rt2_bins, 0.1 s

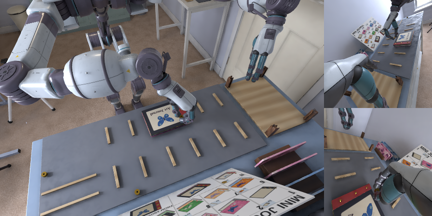R 796 115 882, -1 0 -100, 84 55 -1, 7, tips 21 42 154, 34 71 155, 9 68 153. L 733 490 941, -1 0 -100, -72 69 1, 119, tips 22 14 152, 30 -130 154, 6 -130 154. Base. Camera 1129 -100 1449, -56 23 -80, 41 91 -3

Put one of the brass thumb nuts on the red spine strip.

0 129 135 125 129 128 131 255 128 128 128 128 128 128 128 128 128 128 128 128 128 128 128 0 128 128 128 128 128 128 128 128 128 128 128 128
